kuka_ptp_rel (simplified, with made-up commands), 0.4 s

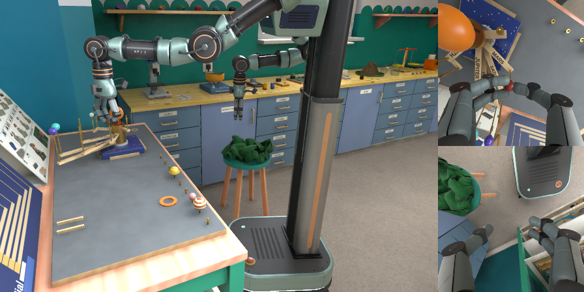R joints -46 4 130 1 -84 -80, 174 -255 46, 0 -3 -100, 13 99 -3, 60, tips 0 -39 146, 12 38 146, -12 38 146. L joints 49 -6 44 -4 -92 -40, 648 179 152, 1 0 -100, -71 70 0, 3, tips 0 11 128, 12 -10 130, -12 -10 130. Torso joints 798. Base. Camera 344 1145 477, -5 -92 -39, -100 5 1

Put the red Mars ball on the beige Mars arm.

R: GRIP(59.8)
L: PTP_REL {A1 -0.12, A2 -0.22, A3 0.00, A4 -0.20, A5 0.06, A6 44.37}
L: GRIP(0.0)
